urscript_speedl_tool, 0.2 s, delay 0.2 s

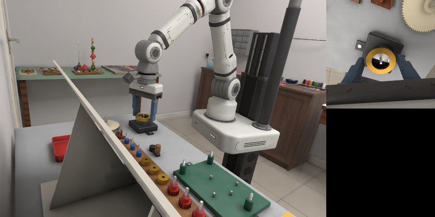R -44 270 704, 0 100 1, -85 0 52, 66. Camera 323, 3 32 95, 100 -10 0

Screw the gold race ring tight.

speedl(in_tool([0.000, 0.000, -0.003, -0.01, 0.01, -2.08]), a=5)
rq_move(102)
